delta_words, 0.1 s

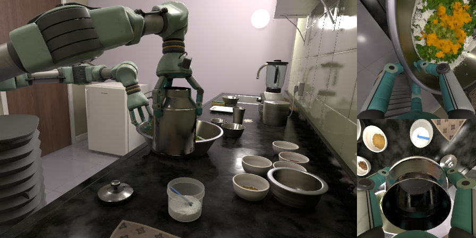R -4 129 619, 6 99 -16, -98 9 16, 110, tips 0 -62 147, 54 32 147, -56 33 147. L -125 272 940, 34 93 -13, 88 -36 -31, 0, tips 0 9 145, 6 -4 142, -5 -4 142. Camera 341, 1 24 97, 100 -4 0

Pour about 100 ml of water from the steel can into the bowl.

R up 3 close 15t500536496i453473488m549473489 L right 0 tipaway 1 tipleft 1 open 27t500465471i486522485m511522487
